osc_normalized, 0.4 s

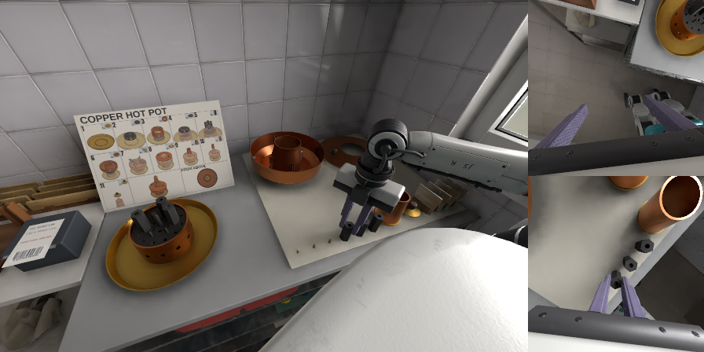R 243 -437 922, -1 0 -100, -99 -15 1, 23. L 331 290 1129, 0 0 -100, 0 -100 0, 128. Base. Head -40 40. Camera 136 -54 1367, 59 -49 -64, -64 -77 0

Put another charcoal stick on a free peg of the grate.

[0.033, 0.043, 0.149, 0.000, 0.000, 0.000, 1.00, 0.000, 0.000, 0.000, 0.000, 0.000, 0.000, -1.00, 0.000, 0.000, 0.000, 0.000, 0.000]
